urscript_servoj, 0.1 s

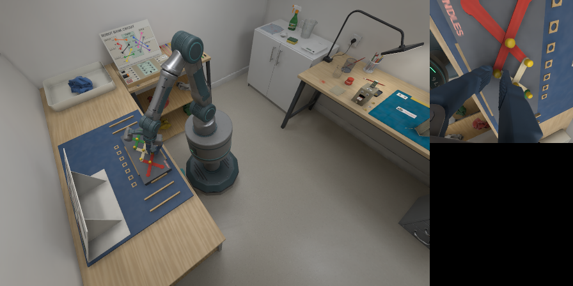R joints -15 1 135 -21 33 149, 422 53 901, 26 -14 -95, 85 -44 30, 19. Torso joints 48. Base. Camera 383 719 1778, -29 -48 -83, -84 54 -2
servoj([-0.2600, 0.0140, 2.3527, -0.3731, 0.5784, 2.6037])
rq_move(201)
set_torso([0.048])
set_base([0.000, 0.000, 0.0000])

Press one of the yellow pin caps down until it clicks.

servoj([-0.2529, -0.0048, 2.3244, -0.3136, 0.6336, 2.5391])
set_base([0.000, 0.000, -0.0004])
